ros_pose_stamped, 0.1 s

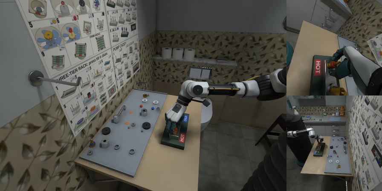R 397 -340 82, 1 -1 -100, 70 72 0, 32, tips 14 23 124, 23 70 125, 7 70 125, -10 40 66, -22 40 58. Base. Camera 497 196 638, 9 -83 -55, -100 -8 -3
pose: {position: {x: 0.3971, y: -0.3405, z: 0.0822}, orientation: {x: 0.376, y: 0.927, z: -0.002, w: 0.005}}
gripper: {position: 0.0322}
thumb: {thumb_x: 0.0145, thumb_y: 0.0230, thumb_z: 0.1244}
index: {index_x: 0.0235, index_y: 0.0700, index_z: 0.1249}
middle: {middle_x: 0.0066, middle_y: 0.0703, middle_z: 0.1248}
ring: {ring_x: -0.0099, ring_y: 0.0403, ring_z: 0.0659}
little: {little_x: -0.0218, little_y: 0.0397, little_z: 0.0583}
base: {forward: 0.0000, left: 0.0000, turn_left: 0.000}

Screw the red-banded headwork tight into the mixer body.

pose: {position: {x: 0.3970, y: -0.3405, z: 0.0826}, orientation: {x: 0.159, y: 0.987, z: -0.001, w: 0.006}}
gripper: {position: 0.0317}
thumb: {thumb_x: 0.0146, thumb_y: 0.0232, thumb_z: 0.1245}
middle: {middle_x: 0.0067, middle_y: 0.0704, middle_z: 0.1248}
ring: {ring_x: -0.0099, ring_y: 0.0403, ring_z: 0.0652}
little: {little_x: -0.0217, little_y: 0.0397, little_z: 0.0590}
base: {forward: 0.0000, left: -0.0001, turn_left: 0.000}
